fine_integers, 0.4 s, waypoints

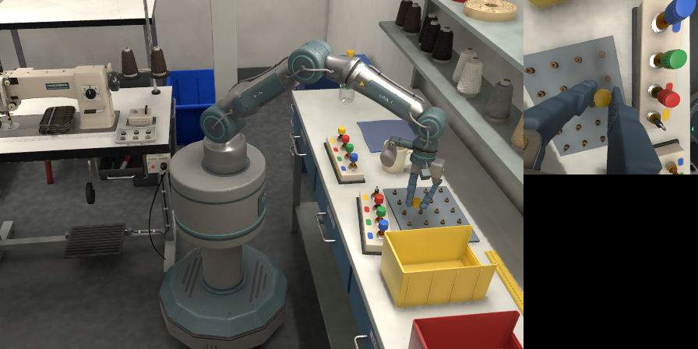R 635 -282 79, -7 -10 -99, -95 31 4, 24. Camera 357 -1580 1025, -10 82 -56, 99 12 0
63472,-28194,7872,17855,-24463,559,2369

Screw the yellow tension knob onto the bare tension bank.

55281,-22736,10955,15126,-23861,2597,1677
